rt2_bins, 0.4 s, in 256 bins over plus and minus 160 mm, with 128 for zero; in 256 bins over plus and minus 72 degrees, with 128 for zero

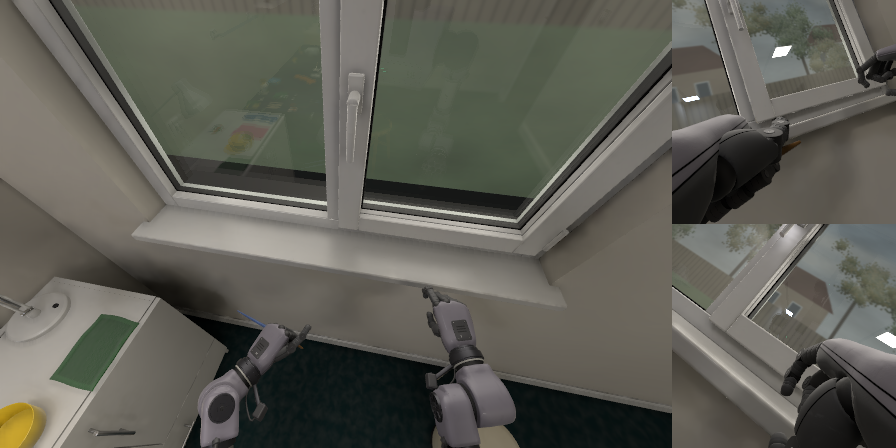R 458 -270 302, 70 0 -71, 71 0 70, 22, tips 15 21 108, 23 72 110, 5 43 74, -11 40 66, -27 38 59. L 433 60 226, 33 -64 -70, -68 35 -64, 0, tips 49 -97 84, 22 -45 52, 5 -43 50, -12 -42 46, -28 -43 48. Base. Head -6 50. Camera 237 -8 917, 64 -7 -77, -11 -99 0

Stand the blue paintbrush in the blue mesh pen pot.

0 128 128 128 128 128 128 197 128 128 128 128 128 128 128 128 128 128 128 128 128 128 128 128 128 128 128 128 128 255 128 128 128 128 128 128 128 128 128 128 128 128 128 128 128 121 151 143 128 128
